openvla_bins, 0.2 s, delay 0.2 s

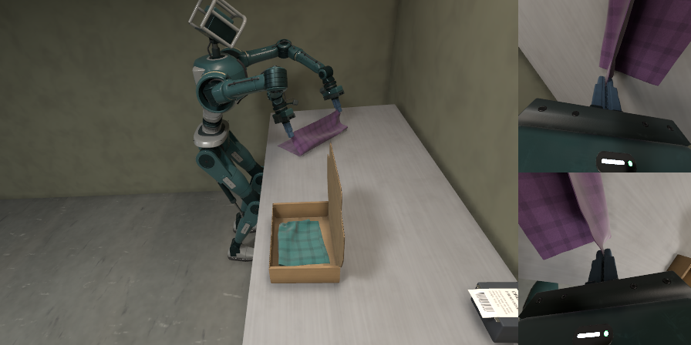R 153 -183 1540, 38 90 21, 52 -2 -85, 2. L 430 -338 1716, 38 90 22, -51 1 86, 2. Base. Camera 828, -11 -82 -56

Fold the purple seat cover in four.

119 133 146 119 132 123 0 119 132 145 118 133 123 0 128 128 128
